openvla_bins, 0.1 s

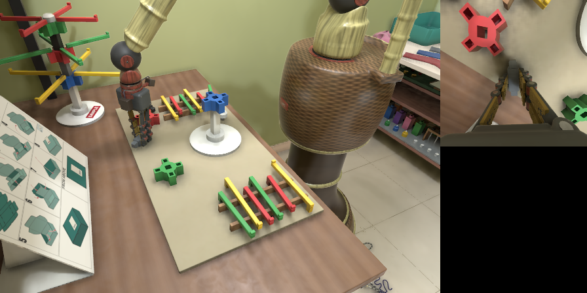R -263 -34 1007, -1 78 62, 89 28 -35, 24. Base. Camera 634, 0 -78 -62

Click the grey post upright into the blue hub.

128 125 126 128 128 128 0 128 128 128
